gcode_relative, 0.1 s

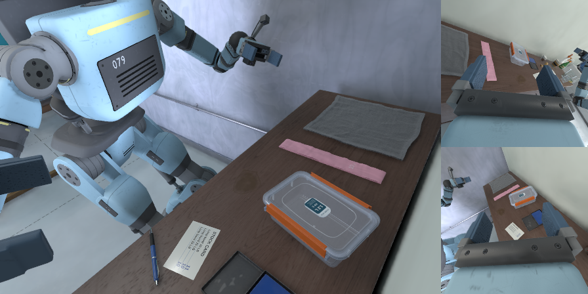R 442 -568 334, 65 74 -17, 73 -67 -12, 94. L 511 161 249, 72 -69 -7, -62 -68 40, 94. Camera 698 -660 514, -34 74 -58, 93 35 -10

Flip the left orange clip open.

T1 G91 G1 X0.1 Y-0.1 Z0.1
T2 G91 G1 X-0.1 Y0.0 Z0.0
